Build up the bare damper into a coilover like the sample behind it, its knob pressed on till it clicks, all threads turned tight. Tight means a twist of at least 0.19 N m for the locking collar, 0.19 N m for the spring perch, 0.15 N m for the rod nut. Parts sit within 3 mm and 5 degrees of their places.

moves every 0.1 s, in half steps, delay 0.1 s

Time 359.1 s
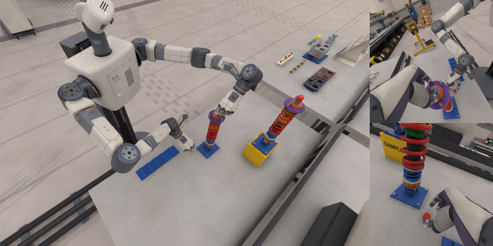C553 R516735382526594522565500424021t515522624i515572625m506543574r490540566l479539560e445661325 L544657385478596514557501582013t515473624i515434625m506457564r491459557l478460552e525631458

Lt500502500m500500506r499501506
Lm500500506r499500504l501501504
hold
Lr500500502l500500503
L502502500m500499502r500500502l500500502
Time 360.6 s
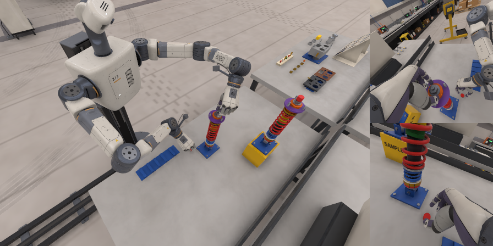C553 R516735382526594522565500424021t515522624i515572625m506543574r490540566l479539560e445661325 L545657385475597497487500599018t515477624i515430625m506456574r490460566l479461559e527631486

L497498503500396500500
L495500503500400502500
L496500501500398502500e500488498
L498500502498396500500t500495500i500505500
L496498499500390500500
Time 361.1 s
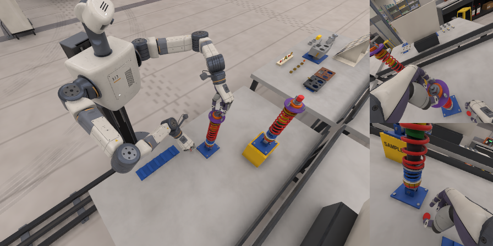C553 R516735382526594522565500424021t515522624i515572625m506543574r490540566l479539560e445661325 L544657386484597480422499562018t515477624i515430625m506456574r490460566l479461559e526626492

L496500499500394500500t500495500i500505500
L496498499500412498500t500495500i500505500
L498500500502438498500i499500500e498482442
L500502502502466500500t500498500
L502500500502496502500t500496498i500506498m500500499
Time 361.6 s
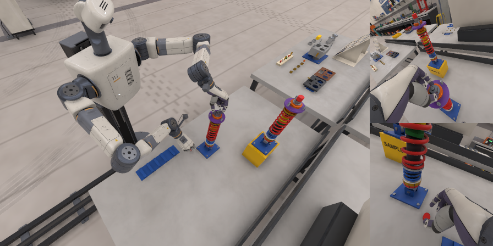C553 R516735382526594522565500424021t515522624i515572625m506543574r490540566l479539560e445661325 L544657385504596474401501488010t515470625i515435626m506456574r490460566l479461559e526622477

L504500501500526500500t501491497i502512497m500500497r500499498l500500498
L504502501500556500500t501486496i502515496r500500497l501500497
L504502501500584500500t501486496m500500497r500500497
L504500499502604502500t501485496m500500497r500500497l501499497e496522573
L505500497500610500500t501486496i502513496m500500497r500500497
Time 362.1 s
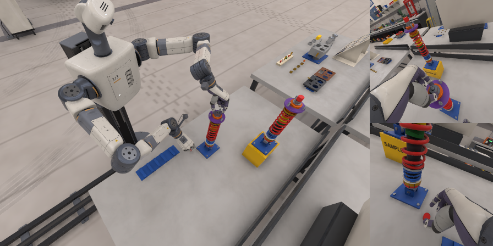C553 R516735382526594522565500424021t515522624i515572625m506543574r490540566l479539560e445661325 L545657385494597475403500526008t515469624i515437625m506456571r490460563l479461557e526626488

L505500497500608500500m500500497r500500497l500500498
L503502497498604500500m500500497r500500497l500500498
L503500497498602502500
L501500494500606502500m500500497r500499498l500499498
L501500494500608502500
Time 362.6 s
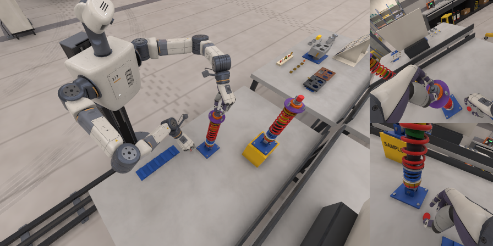C553 R516735382526594522565500424021t515522624i515572625m506543574r490540566l479539560e445661325 L545657385478597488451500587008t516469624i515437625m507456567r490460559l479460553e526631491

L499500494500612500500m500500497r500499498l500499498
L499500494498612500500t500488496i502512496
Re500500500 L497500495498602500500t500495499i501506499m500500499r500499500l500499500e490482379
L497500497498580500500t500501500i500499500m500500502r500500501l500501501
L498500500500534498500t500502500i500497500m500500502l500501501
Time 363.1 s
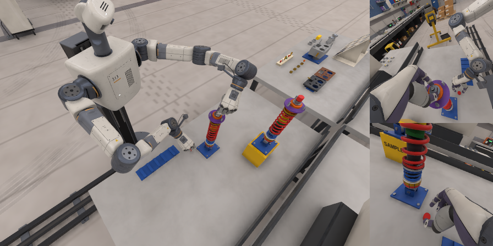C553 R516735382526594522565500424021t515522624i515572625m506543574r490540566l479539560e445661325 L545657385476597509537501593008t516470624i515438625m507456563r490459557l478459551e526633467

L500500502502488498500t500504500i500495500
L503500505502442498500t500504500i500494500m500500502r500500502l500500502
L505500507500410500500t500504500m500499504r500501504l500500503e513510616
L503502507498394500500m500500506
L501500506498390500500t500501500m500500506l501502503
